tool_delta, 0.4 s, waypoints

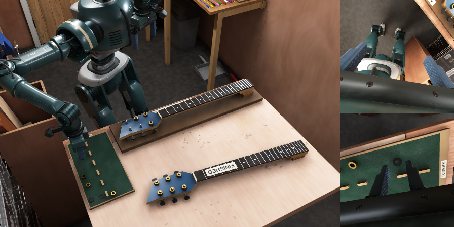R -342 1029 790, 0 100 0, -42 0 91, 32. L -104 791 1193, 0 100 0, -55 0 -83, 110. Base. Camera 2036, 0 72 70, 100 0 0

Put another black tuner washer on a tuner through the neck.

R500501525500501499500 L500500500 B500500500
